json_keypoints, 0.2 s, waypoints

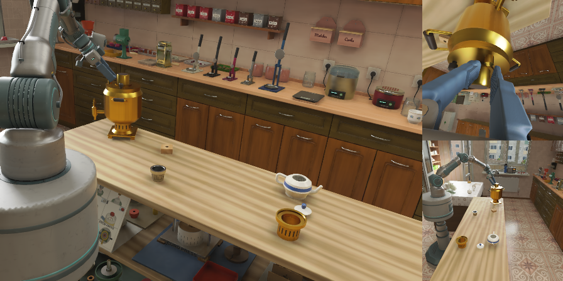R 722 301 273, 50 -40 -77, 74 66 13, 25. Base. Camera -547 -708 660, 86 34 -39, 40 -91 9
{"arm": {"points": [662.0, 349.1, 365.1, 705.1, 286.2, 269.7, 738.4, 316.2, 275.7]}, "base": [0.0, 0.0, 0.000]}

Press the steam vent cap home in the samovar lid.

{"arm": {"points": [659.6, 349.7, 376.9, 699.4, 283.4, 282.4, 732.9, 313.6, 286.2]}}
